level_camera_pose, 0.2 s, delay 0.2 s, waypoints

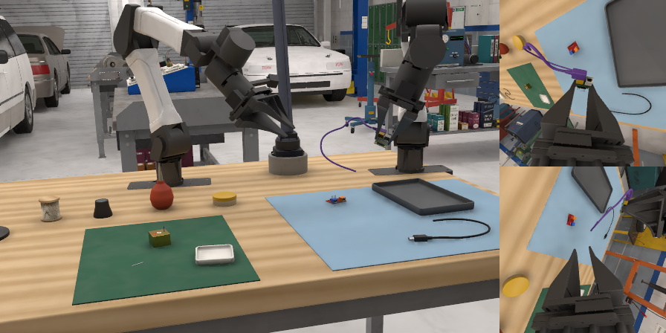R 70 190 1131, 64 69 -34, 61 -73 -32, 22. L 256 200 1063, -40 92 2, 88 39 -28, 24. Camera 341, -1 23 97, 100 3 0
R517547533564569466561427468022 L564550516460592502588539472024

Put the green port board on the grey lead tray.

R517547533564569467562428468022 L574549514457590498560527425020
